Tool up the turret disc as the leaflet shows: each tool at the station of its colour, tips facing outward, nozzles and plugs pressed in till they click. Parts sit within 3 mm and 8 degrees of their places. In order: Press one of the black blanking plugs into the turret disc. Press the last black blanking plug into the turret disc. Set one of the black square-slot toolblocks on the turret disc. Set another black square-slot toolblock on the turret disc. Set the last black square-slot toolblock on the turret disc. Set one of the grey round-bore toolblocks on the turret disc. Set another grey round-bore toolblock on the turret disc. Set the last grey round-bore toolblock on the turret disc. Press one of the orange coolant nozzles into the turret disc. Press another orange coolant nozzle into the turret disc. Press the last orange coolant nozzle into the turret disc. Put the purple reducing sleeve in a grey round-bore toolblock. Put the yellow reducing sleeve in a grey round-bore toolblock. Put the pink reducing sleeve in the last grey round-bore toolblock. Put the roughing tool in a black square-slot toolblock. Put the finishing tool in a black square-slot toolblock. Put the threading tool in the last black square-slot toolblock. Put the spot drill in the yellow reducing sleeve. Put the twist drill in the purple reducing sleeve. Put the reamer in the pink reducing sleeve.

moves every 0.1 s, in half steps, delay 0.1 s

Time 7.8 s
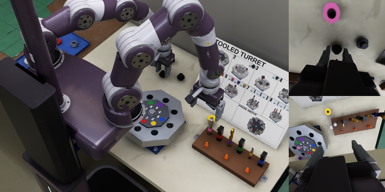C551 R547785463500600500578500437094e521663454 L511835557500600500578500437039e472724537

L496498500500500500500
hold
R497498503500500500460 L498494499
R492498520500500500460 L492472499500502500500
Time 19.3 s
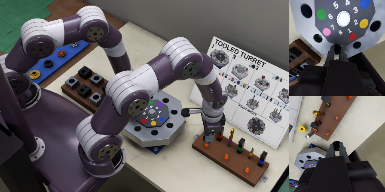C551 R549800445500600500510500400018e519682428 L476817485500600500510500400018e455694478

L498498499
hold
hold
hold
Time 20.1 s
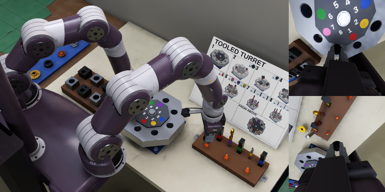C551 R549800445500600500510500400018e519682428 L476817485500600500510500400023e455694478

R494498504 L496456500
R482496523 L495454502500498500500
R466496549 L492466510499494502527
R445496579 L479480532499482502500
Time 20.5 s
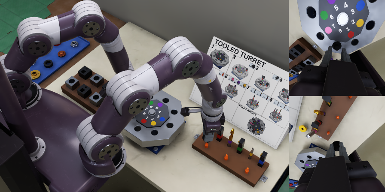C551 R548800447500600500510500400018e518682430 L476810485501600500510500401031e452687477

R431498604 L466492558500470500500
R424502616 L450498583500458500500
R421508617 L440500603500448500500
R426526610 L436506608500444500500
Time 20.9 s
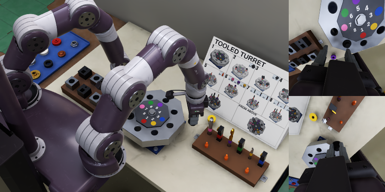C551 R535800468501600499510499400018e509683443 L470808497500600500531500405058e447685486

R432544596 L436512608502442501500
R453550565 L441528599502446501500
R476546533 L449544585502454501500
R491528512 L467548556502470501500
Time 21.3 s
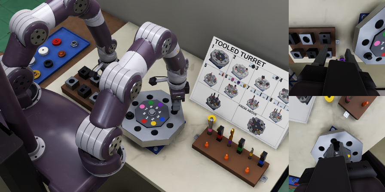C551 R521808488500600499510499400018e501692456 L456811520501600499567499426058e437689503

L483542528504484501500
L492524510
hold
hold
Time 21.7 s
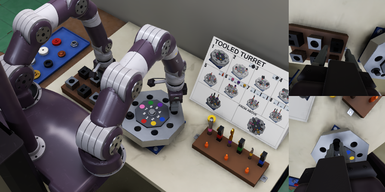C551 R520812490500600500510500400018e501696458 L452820529500600500578500437058e435697510

hold
L501498498500500500500
hold
hold
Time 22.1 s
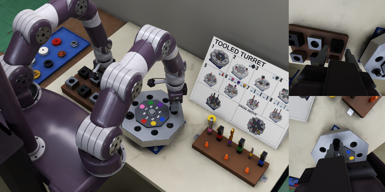C551 R520812490500600500510500400018e501696458 L452820529500600500578500437058e435697510

R501498498
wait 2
R499498497
hold
R499500497
R498504499
R499508502
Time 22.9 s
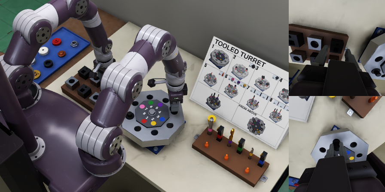C551 R520812489500600500510500400018e501696458 L452820529500600500578500437058e435697510

R500510500
R498510499
R499510497
R499508497
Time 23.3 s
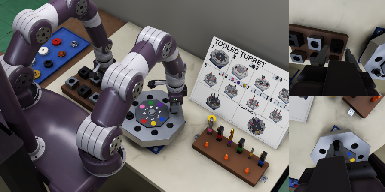C551 R520815490500600500510500400018e501698459 L452820529500600500578500437058e435697510

R499508497
R499512497
R499510497
R497510497
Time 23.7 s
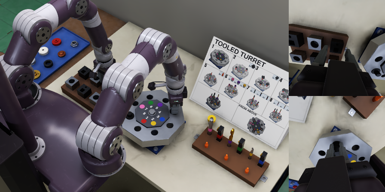C551 R521817490500600500510500400018e501700459 L452820529500600500578500437058e435697510

R497512497
R497516497
R497518497
R500500500
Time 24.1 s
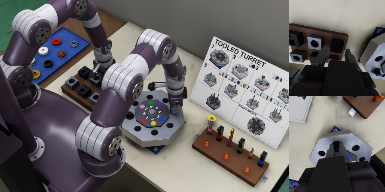C551 R521818490501600501510501400018e502701459 L451820528500600500577500437058e435697510

R498498499
hold
hold
hold
